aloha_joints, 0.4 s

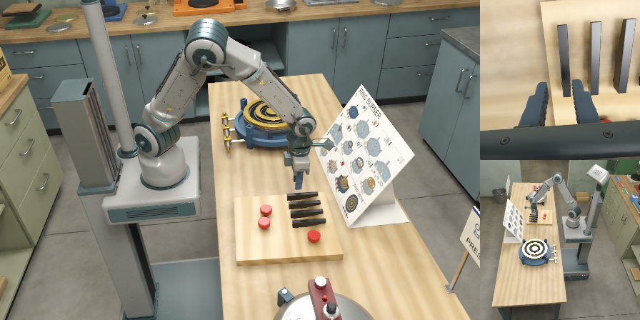R joints 39 30 32 118 -25 38 12, 484 -98 91, 0 0 -100, -4 -100 0, 28. Torso joints 556. Base. Camera 258 -1050 922, 4 80 -60, 100 -9 -5
[0.680, 0.528, 0.553, 2.065, -0.443, 0.670, 0.210, 0.25, 0.556, 0.000, 0.000, 0.000]

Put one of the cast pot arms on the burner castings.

[0.681, 0.535, 0.541, 2.070, -0.452, 0.655, 0.213, 0.25, 0.556, 0.000, 0.000, 0.000]
